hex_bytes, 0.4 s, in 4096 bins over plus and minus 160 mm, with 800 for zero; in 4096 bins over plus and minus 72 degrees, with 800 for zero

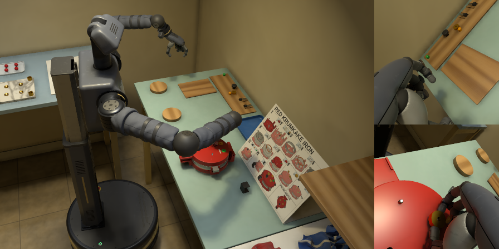R 144 1218 1268, 0 100 0, -72 0 69, 11, tips 17 28 106, 18 65 107, 6 43 66, -10 40 59, -21 39 53. L -14 1112 1845, 0 100 0, -100 0 -4, 42, tips 15 -7 118, 15 -86 120, 7 -43 74, -10 -40 66, -21 -39 59. Base. Camera 1295, 2 66 75, 100 -4 0

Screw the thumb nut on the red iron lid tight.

80B7E38017FB80CCBFFFF80080080080080080080080E7D77F580C7EF7FA8107F18008008008008008008F2800800800800800800800800800800800800800800800800800800
